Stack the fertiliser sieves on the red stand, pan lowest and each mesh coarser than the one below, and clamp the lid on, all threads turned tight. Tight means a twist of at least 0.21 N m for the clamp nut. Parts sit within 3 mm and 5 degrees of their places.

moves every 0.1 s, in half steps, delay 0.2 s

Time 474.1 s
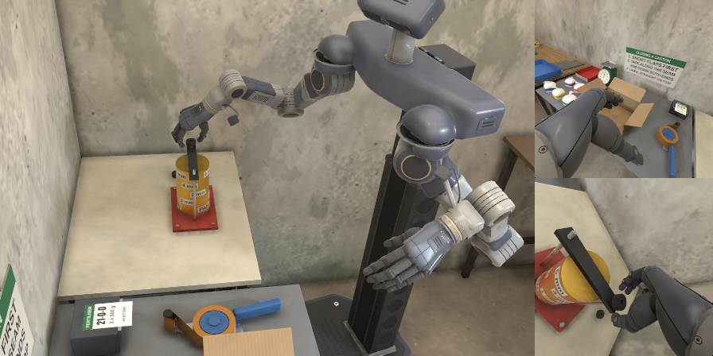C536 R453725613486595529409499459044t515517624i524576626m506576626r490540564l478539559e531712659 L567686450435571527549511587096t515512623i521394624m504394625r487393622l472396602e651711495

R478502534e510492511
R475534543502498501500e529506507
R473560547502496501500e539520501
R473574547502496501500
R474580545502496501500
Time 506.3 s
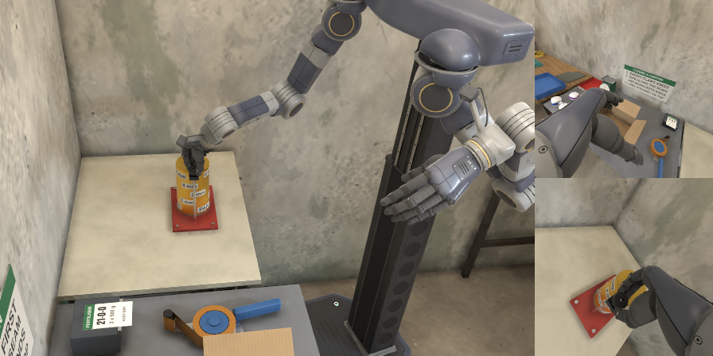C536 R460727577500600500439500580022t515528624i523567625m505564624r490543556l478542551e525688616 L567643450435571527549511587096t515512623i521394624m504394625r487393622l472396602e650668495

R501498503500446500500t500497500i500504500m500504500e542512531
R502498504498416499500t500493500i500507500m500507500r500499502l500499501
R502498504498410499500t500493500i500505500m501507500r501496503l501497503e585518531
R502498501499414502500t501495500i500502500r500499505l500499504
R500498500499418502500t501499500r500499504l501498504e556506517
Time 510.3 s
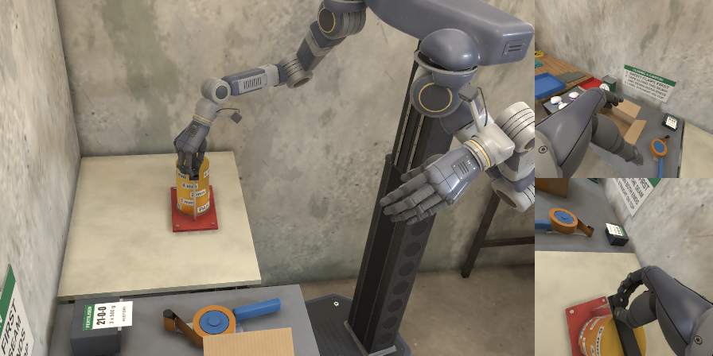C536 R459728577500600500435500424022t513529624i524567625m507565624r490540558l479540553e534680647 L567643450435571527549511587096t515512623i521394624m504394625r487393622l472396602e650668495

R500498500502596501500e532538409
R502498501503592499500
R502500501503592499500m499491497r500502499l500501499e459502464
R502500501502592501500
R502500501502594501500
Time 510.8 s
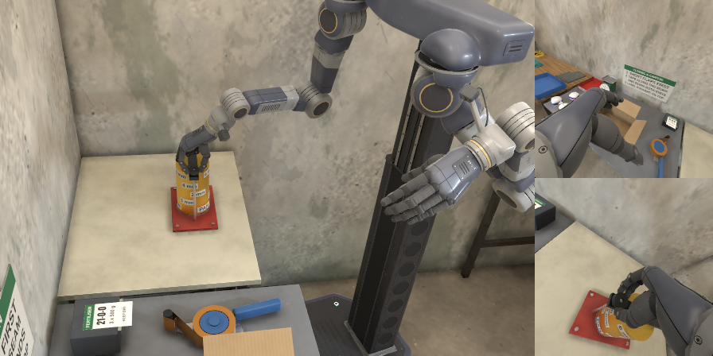C536 R460728577501600500400501504022t514528624i524566625m507564624r490541557l478541551e546692625 L567643450435571527549511587096t515512623i521394624m504394625r487393622l472396602e650668495

R500500500501600498500e399476461
R500498500501580498500
R500498500503538499500
hold
R501498503500502500500
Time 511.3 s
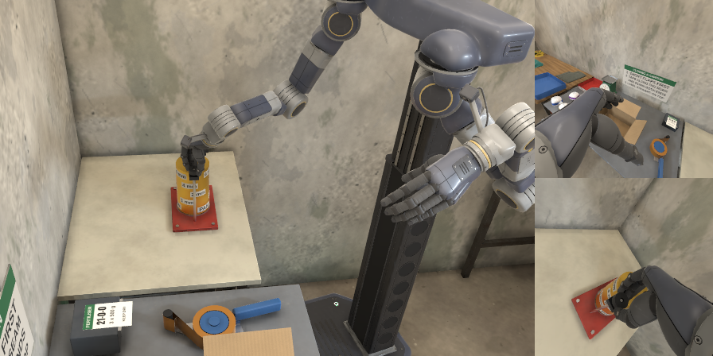C536 R460728577500600499437501578022t514528624i524566625m506564624r490543556l478542551e526688617 L567643450435571527549511587096t515512623i521394624m504394625r487393622l472396602e651668495

hold
R499498502
R499498502501496498500t503512497i499494499m500496499
R499498502501490498500t499500500i500499500m500499500
R499498502501486498500t500499500i500501500m500501500
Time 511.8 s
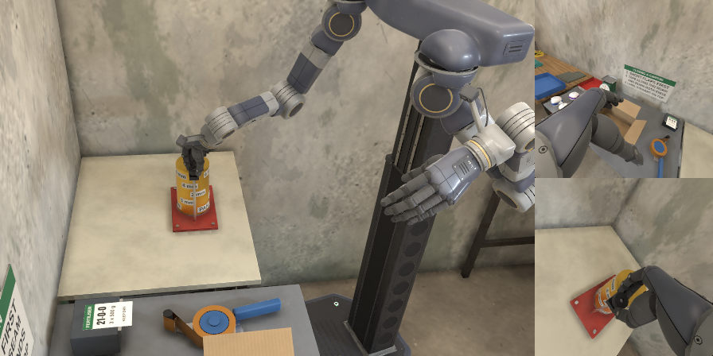C536 R460728577500600499441500581022t514528624i524566625m506564624r490543556l478542551e525688616 L567643450435571527549511587096t515512623i521394624m504394625r487393622l472396602e651668495

R499496502500482500500t500498500i500503500m500503500
R502498501500462500500t500497500i500504500m500504500
R501500503501428498500t500493500i500507500m500508500r500499502l500499501e560516536
R502500504501408498500t501493500i500504500m500508500r500497503l501497503
R503498502500410500500t501496500m501505500r500499505l500499504e582516524
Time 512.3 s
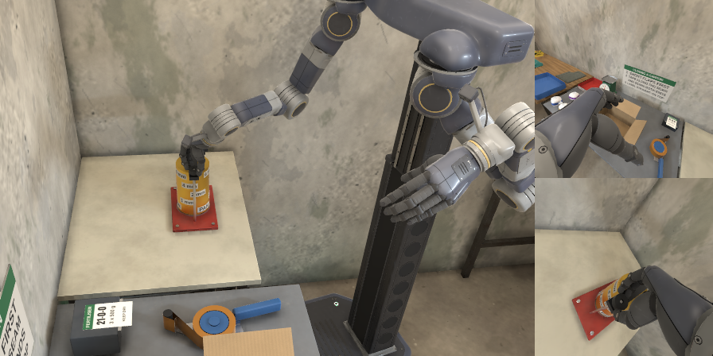C536 R460727577500600499427500568029t514524625i524570625m506567625r490543556l478542551e529689619 L567643450435571527549511587096t515512623i521394624m504394625r487393622l472396602e651668495

R502498501499414502500r500499503l500499503
R499498502499414502500r500500502l501499506e542500527
R499498502500412500500t500501500r500501504
R500500504500408500500r500500504e469466585
R501502503500406500500r500500502
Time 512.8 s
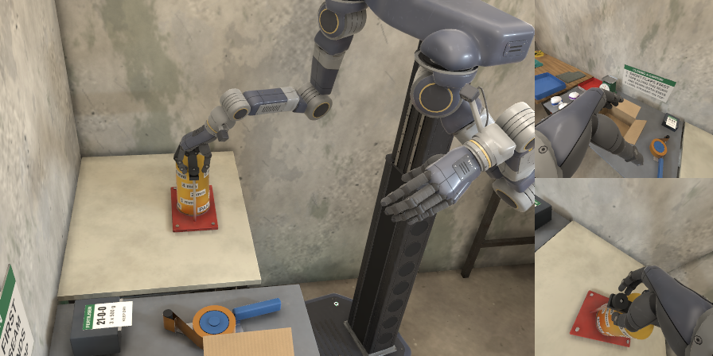C536 R460727577500600500400500490041t515519625i524574625m507574625r490541561l478539556e547692627 L567643450435571527549511587096t515512623i521394624m504394625r487393622l472396602e651668495

R501502506498408499500r500500502
R500500504499410497500r500499501
R498498503500412500500
R499498502500410500500r500499501
R500498500498406499500
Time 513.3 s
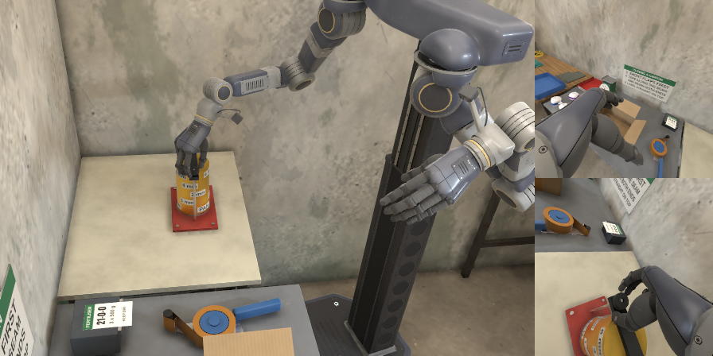C536 R460727577500600501444501417040t515519625i524574625m507574625r490541565l479539559e532678648 L567642450435571527549511587096t515512623i521394624m504394625r487393622l472396602e651668495

R501496498498402499500
R501498498498398499500
R501500498500396500500
R501500498499396502500e418452428
R503498499497420501500
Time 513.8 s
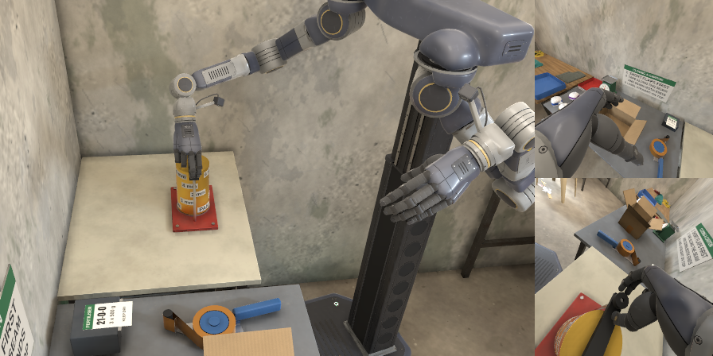C536 R459727577500600501532501405040t515519625i524574625m507574625r490540566l479539559e509666644 L567643450435571527549511587096t515512623i521394624m504394625r487393622l472396602e651668495

R503498499500464500500
R503498502500492500500
hold
R501500503
hold
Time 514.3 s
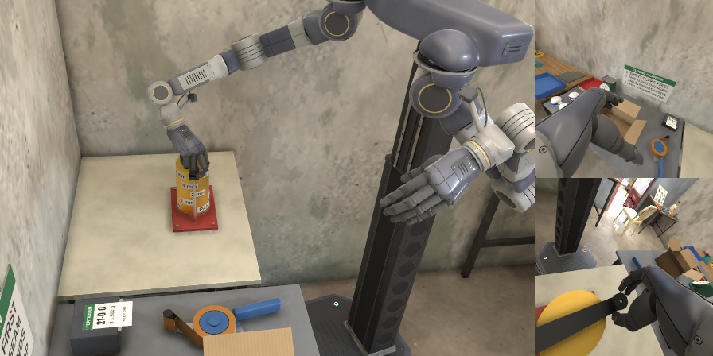C536 R459727576500600500578500438040t515519625i524574625m507574625r490540566l479539559e496658632 L567643450435571527549511587096t515512623i521394624m504394625r487393622l472396602e651668495

hold
hold
R502500501502504501500t500505500i500496500m500496500
R503500502502508501500t500513500i500488500m500488500
R503500502500510500500
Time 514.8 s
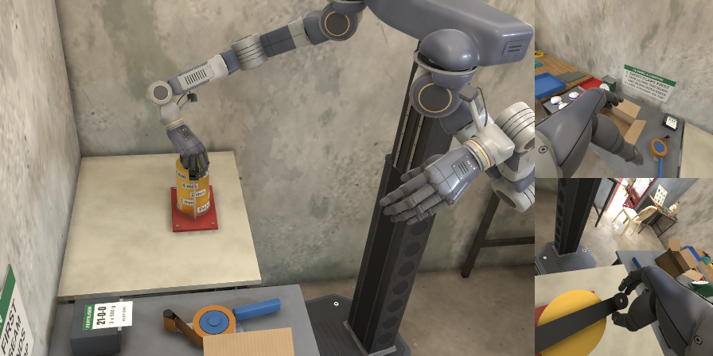C536 R459727576500600500578500437040t515519625i524574625m507574625r490540566l479539559e496658632 L567643450435571527549511587096t515512623i521394624m504394625r487393622l472396602e651668495

R503498502500516500500t500504499i499498500m500499500
R501500503499550502500t501510497i499497498m499499498r500501498l500501499
R501500503499586502500t503517494i498494497m499495496r500500497l500500497e565536565
R502498504500602500500t504520494i499490497m499492497r500500497l501500497
R503498502500604500500t504519494i498489497r500500497l501501497
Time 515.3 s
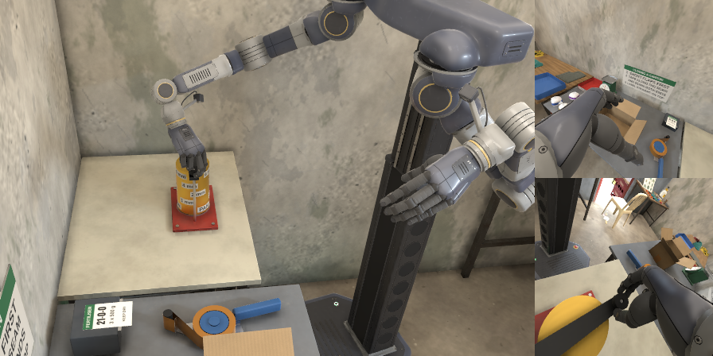C536 R459728576500600501562501422026t514527624i524567626m506567625r490540565l479539559e501662637 L567643450435571527549511587096t515512623i521394624m504394625r487393622l472396602e651668495

R504498500499600502500t505520494i498487497m500492498r500500497l501501498e587540539
R504498500499594502500i498486497r500500497l500500498
R503498499500588500500i498486496m500492497r500500497l500500498
R503498499500584500500l500500498
R504498498500586500500r500501497l500501498
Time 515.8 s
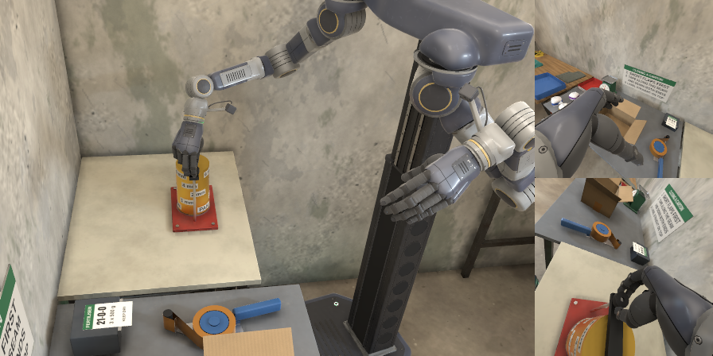C536 R459728577500600501472501404022t513530624i524568626m506565624r490540561l479540555e524673650 L567642450435571527549511587096t515512623i521394624m504394625r487393622l472396602e650668495

R503498499500588500500
R503498499502594501500
R503498499502598501500t505521493m500493498r499501499l500501499
R501498498502596501500
R503498499502594501500e483514444
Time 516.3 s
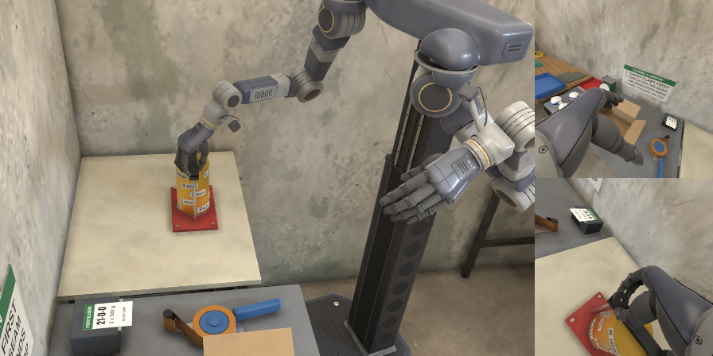C536 R460728577501600500409501458022t514529624i524567625m506564624r490541557l479541552e542687638 L567642450435571527549511587096t515512623i521394624m504394625r487393622l472396602e650668495

R502498501502594501500t506522493r500502499
R502500501502596501500
R500498500503600499500e403476466
R500498500503596499500
R500496500502560501500
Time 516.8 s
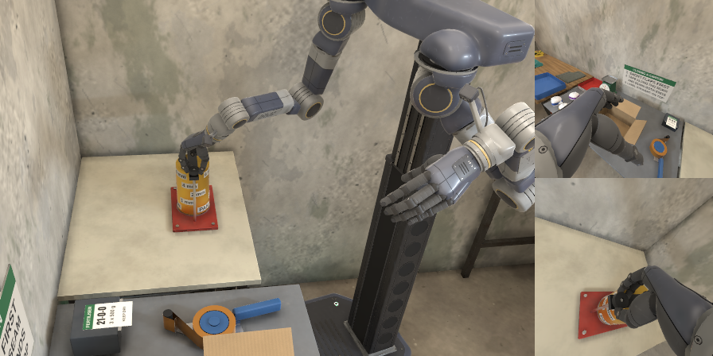C536 R460728577500600499411501546022t514529624i524566625m506564624r490543556l478541551e537691622 L567643450435571527549511587096t515512623i521394624m504394625r487393622l472396602e651668495

hold
R499496502500504500500
hold
hold
R499496502501494498500t504517495i499491497m500495498
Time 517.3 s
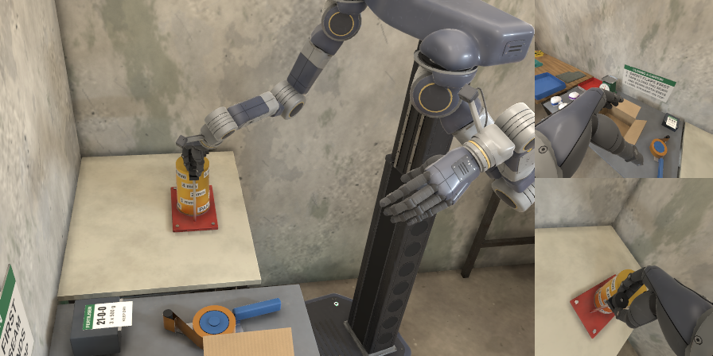C536 R460728577500600499441501581022t514529624i524566625m506564624r490543556l478541551e525687616 L567643450435571527549511587096t515512623i521394624m504394625r487393622l472396602e650668495

R499496502500488500500t501506498i499497499m500498499
R499496502502484501500t500499500i500501500m500501500
R499494502502476501500t500498500i500502500m500502500
R499496502500448500500t500498500i500503500m500504500e537512531
R501498503500420500500t500497500i500504500m500504500
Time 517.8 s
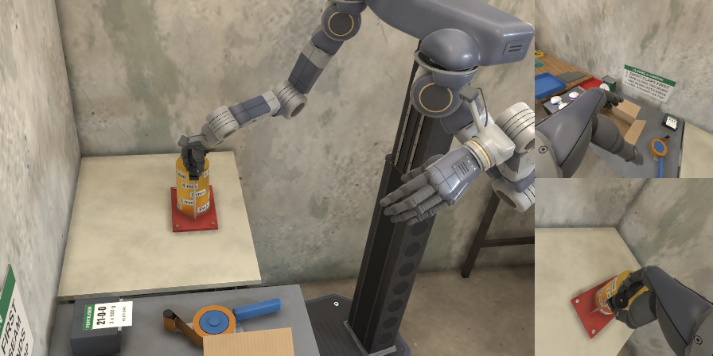C536 R460728577500600500436500577024t514527624i524567625m505565624r490543556l478541551e526688617 L567643450435571527549511587096t515512623i521394624m504394625r487393622l472396602e650668495

R502498504500414500500t500493500i500505500m500508500r500498503l500499502
R503498502500418500500t500493500m501506501l500498505e574512519
R502498501500422500500t501496500r500498507l500499504
R499500502500422500500t501499500r500500504e532498528
R499500502500420500500r500500503l501500502
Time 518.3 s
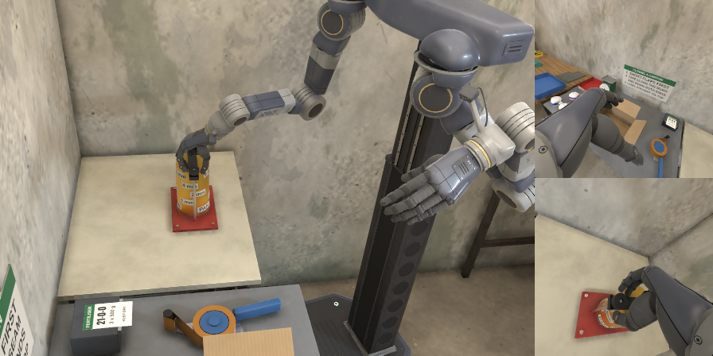C536 R460727577501600500402501520039t514520624i524573625m506573625r490542558l478540553e543692624 L567642450435571527549511587096t515512623i521394624m504394625r487393622l472396602e651668495

R500500504500416500500t500501500r500500502e475470576
R501500503500414500500r500500502l500500502
R501502506498414499500r500500502l500500502
R502502504498414499500r500500502
R501500503500416500500
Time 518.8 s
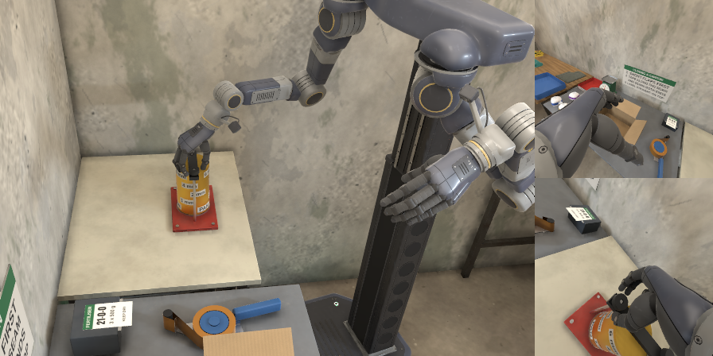C536 R460727577500600501417501445040t515519624i524574625m506574625r490541564l478540557e541686640 L567643450435571527549511587096t515512623i521394624m504394625r487393622l472396602e650668495

R500498500501416498500r500499501
R498496499500414500500l501499501
R499496497498410499500
R501498498498406499500
R503498499497404501500
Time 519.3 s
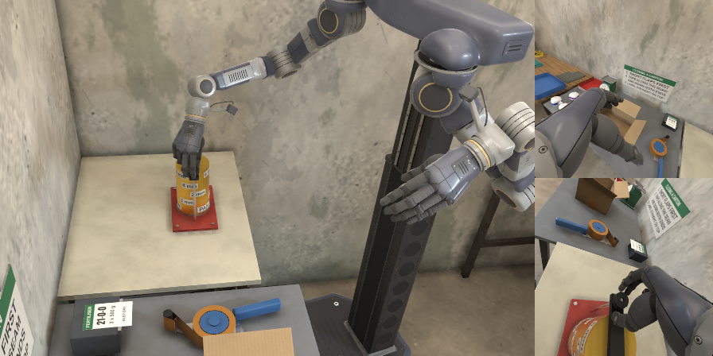C536 R459727577500600501484501401040t515519624i524574625m506574625r490540566l478539559e521671650 L567643450435571527549511587096t515512623i521394624m504394625r487393622l472396602e650668495

R503500499500404500500
R503500499500404500500e421454430
R503500499500410500500
R502498501499444502500
hold
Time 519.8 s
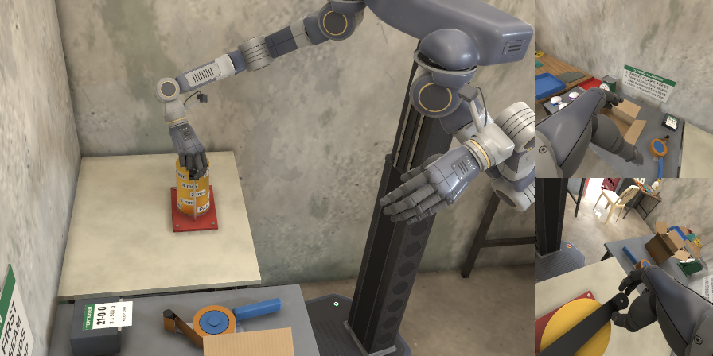C536 R459728577500600500568500427040t515519624i524574625m506574625r490540566l479539560e499660636 L567643450435571527549511587096t515512623i521394624m504394625r487393622l472396602e650668495

R502500504500498500500
R502500504
hold
Rt500504500i500496500m500495500
R501500498500504500500t500512500i500488500m500488500
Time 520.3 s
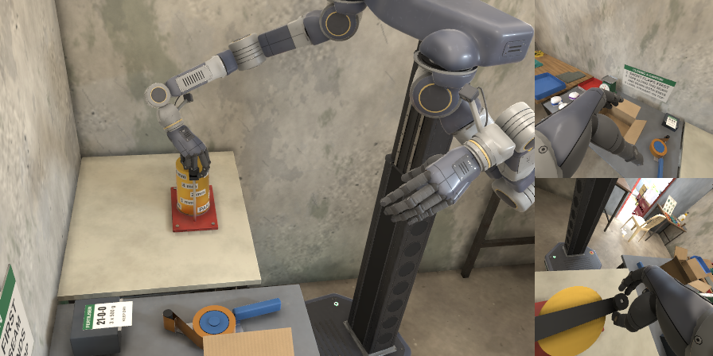C536 R460728577500600500584500447040t515519624i524574625m506574625r490540566l479539560e494657630 L567642450435571527549511587096t515512623i521394624m504394625r487393622l472396602e651668495

R501500498500508500500t500512500m500488500
R502500501500510500500t500503499i500499499m500498499
R501500503499516502500t501511496i499497498m499497497r500500498l500501498
R501500503500546500500t502519494i498493497m499493496r500500497l500500497
R501498503500580500500t503521493i498490497m499490496r500500497e553530565
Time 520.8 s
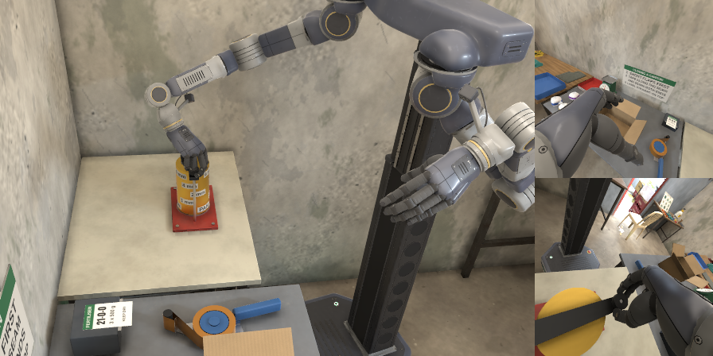C536 R459728576500600500582500442026t515525625i524567626m507566626r490540566l479539560e495658630 L567643450435571527549511587096t515512623i521394624m504394625r487393622l472396602e651668495

R503498502500596500500i498489497r500500497l501500497
R503498502500598500500m500490496r500500497
R502498501500596500500t502519494r500500497l501501498e580538549
R502498501500592500500r500500497l500500498
R502498501500586500500t501512497i499492498m500493498l500500498
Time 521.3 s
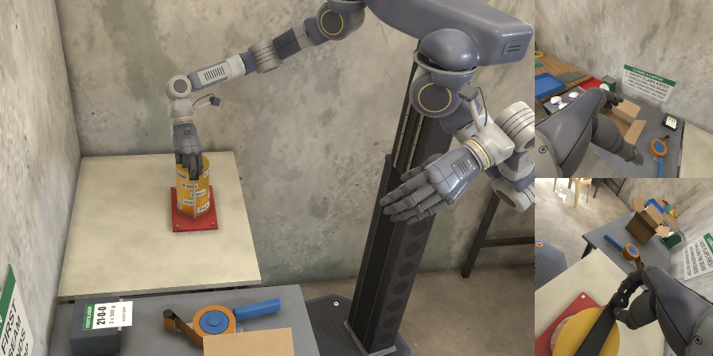C536 R459728577500600501524500403023t515528623i524567625m505566625r490540562l479539555e511667645 L567642450435571527549511587096t515512623i521394624m504394625r487393622l472396602e651668495

R502498501500582500500t502514497r500501497l500500498
R502498501500580500500t502513497l500501498
R502500501500578500500t502515496
R502500501502580501500t502517495i498491498m500492497r499501499l500501499
R502498501502584501500t502515496i498493499m500493498l500501499
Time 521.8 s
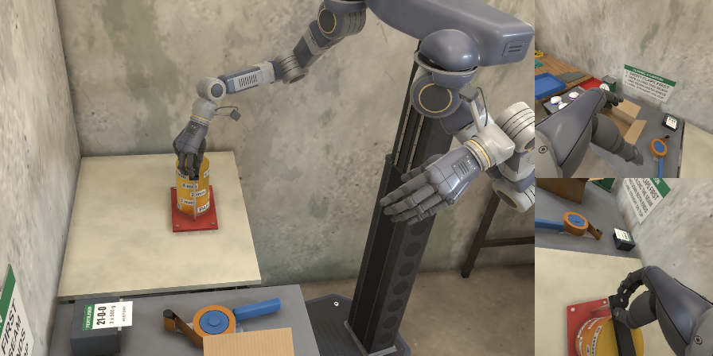C536 R459728577501600500445500417024t514528624i524567625m506566625r490541558l479540552e531677650 L567643450435571527549511587096t515512623i521394624m504394625r487393622l472396602e651668495

R502498501500590500500t503517495i498492498m500492497r500501499
R502498501500592500500t503520494i498490497m500491497r500502499
R502500501503590499500t503521493e504520431
R502500501503588499500
R502500504501586498500m500491496e437492479
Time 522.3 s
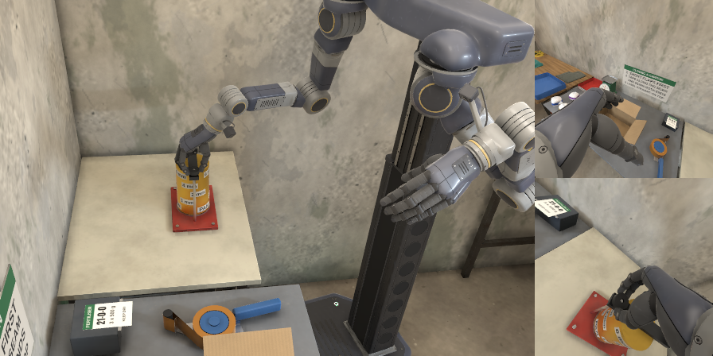C536 R460728577500600499401500484024t514527624i524566625m506565625r490542556l478541551e547691629 L567643450435571527549511587096t515512623i521394624m504394625r487393622l472396602e651668495

R502500504501588498500
R501500503503592499500
R502498501502590501500t502514496i499493498m501495498l500501500
R502498501500556500500t503516496i498492498m501494498
Rt503518494i498491497m500492497
